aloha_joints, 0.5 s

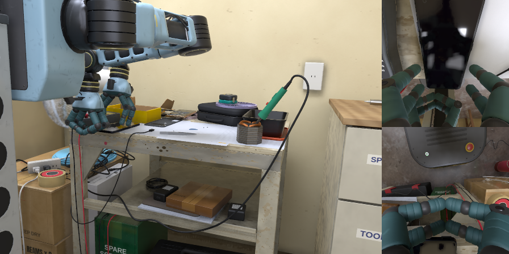R joints 91 27 -106 125 86 -75 16, 290 -37 613, -9 1 -100, 13 99 0, 0, tips 19 -6 109, 19 7 109, -19 6 108, -19 -7 109. L joints 89 1 -97 77 -76 88 -20, 388 -71 650, -26 2 -97, -9 -100 0, 74, tips 19 44 131, 19 -45 130, -19 -43 131, -19 43 131. Torso joints 422. Base. Camera -550 -558 841, 95 24 -19, 25 -97 3
[1.547, 0.012, -1.687, 1.347, -1.324, 1.537, -0.346, 0.66, 0.019, 0.044, 0.131, 0.019, -0.045, 0.130, -0.019, -0.043, 0.131, -0.019, 0.043, 0.131, 1.592, 0.466, -1.853, 2.187, 1.508, -1.314, 0.274, 0.00, 0.019, -0.006, 0.109, 0.019, 0.007, 0.109, -0.019, 0.006, 0.108, -0.019, -0.007, 0.109, 0.422, 0.000, 0.000, 0.000]

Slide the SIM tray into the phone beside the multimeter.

[1.569, -0.042, -1.668, 1.180, -1.321, 1.590, -0.489, 0.37, 0.019, 0.027, 0.131, 0.019, -0.027, 0.130, -0.019, -0.027, 0.131, -0.019, 0.026, 0.131, 1.591, 0.466, -1.854, 2.186, 1.507, -1.313, 0.274, 0.00, 0.019, -0.005, 0.108, 0.019, 0.006, 0.108, -0.019, 0.005, 0.107, -0.019, -0.005, 0.108, 0.422, 0.000, 0.000, 0.000]
